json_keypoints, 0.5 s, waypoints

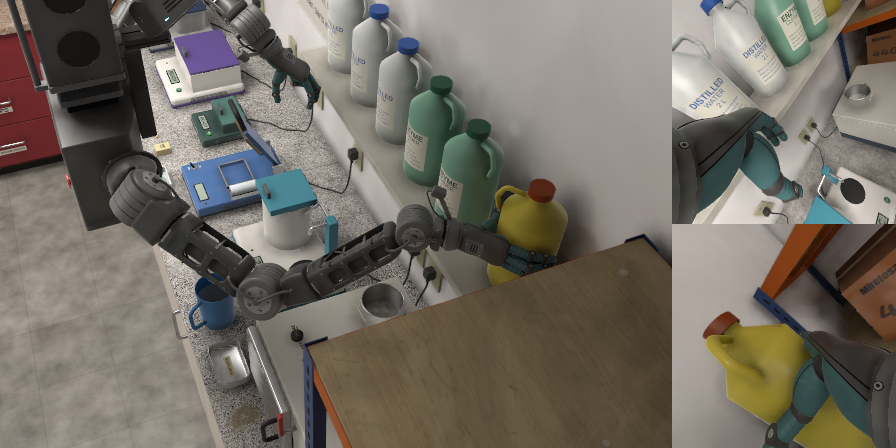R 709 -676 764, 99 9 -10, 10 -100 1, 96, tips 15 -37 105, 21 130 107, 4 131 108, -13 131 104. L 478 10 661, 0 0 -100, -84 55 0, 69, tips 15 -5 125, 24 -89 125, 6 -89 125, -10 -40 66. Base. Camera -38 -1451 1813, 28 64 -72, 92 -38 2
{"right": {"points": [589.9, -686.9, 776.8, 703.2, -617.9, 763.7, 714.3, -733.3, 765.0], "thumb": [15.0, -36.9, 105.3], "index": [21.0, 130.0, 107.2], "middle": [3.8, 130.6, 108.1], "ring": [-12.7, 130.9, 104.4]}, "left": {"points": [478.4, 10.4, 780.9, 441.2, 34.6, 660.8, 515.6, -14.1, 660.9], "thumb": [15.1, -5.0, 124.5], "index": [23.7, -88.9, 125.4], "middle": [5.8, -89.0, 125.3], "ring": [-9.7, -40.3, 66.3]}, "base": [0.0, 0.0, 0.000]}

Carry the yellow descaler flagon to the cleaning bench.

{"right": {"points": [583.6, -688.4, 778.6, 696.8, -619.3, 765.4, 708.0, -734.8, 766.7], "thumb": [14.8, -36.4, 105.5], "index": [21.0, 129.4, 107.5], "middle": [3.9, 129.7, 108.9], "ring": [-12.6, 131.0, 104.9]}, "left": {"points": [478.4, 10.2, 781.3, 441.3, 34.3, 661.2, 515.6, -14.3, 661.3], "thumb": [14.7, -5.1, 124.4], "index": [23.7, -88.7, 125.8], "middle": [5.8, -89.2, 125.3], "ring": [-9.7, -40.3, 65.9]}}
